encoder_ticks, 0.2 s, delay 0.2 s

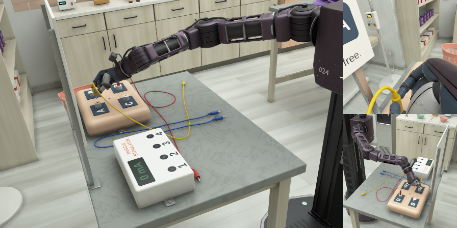R joints 79 54 -84 61 32 -51 133, 683 -478 120, 76 6 -65, 7 -100 0, 3, tips 16 25 91, 16 45 92, 5 38 53, -9 36 47, -18 35 43. Torso joints 585. Base. Camera 879 560 582, -36 -79 -49, -89 46 -9
2943,2657,1091,2738,2407,1467,3567,3,16,25,91,16,45,92,5,38,53,-9,36,47,-18,35,43,585,0,0,2048

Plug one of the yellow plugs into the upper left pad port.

2936,2655,1046,2751,2322,1472,3640,0,16,32,88,17,38,88,5,38,53,-9,36,47,-18,35,43,585,0,0,2048
